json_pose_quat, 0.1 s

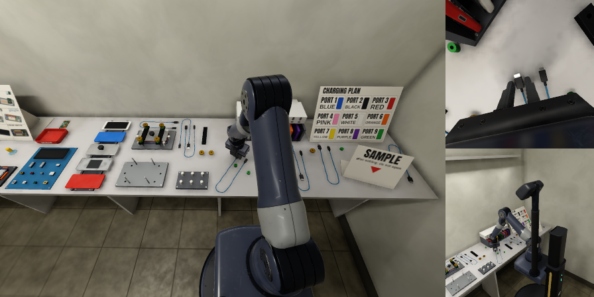R 549 75 794, 16 -9 -98, -54 -84 -1, 24. Base. Head 0 52. Camera 17 154 1541, 61 0 -79, 0 -100 0
{"arm": {"position": [0.549, 0.075, 0.794], "rotation": [0.020, 0.955, -0.283, 0.088], "gripper": 0.024}, "base": [0.000, 0.000, 0.000], "head": [0.000, 0.909]}

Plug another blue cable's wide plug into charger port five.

{"arm": {"position": [0.549, 0.074, 0.793], "gripper": 0.000}, "head": [-0.003, 0.906]}
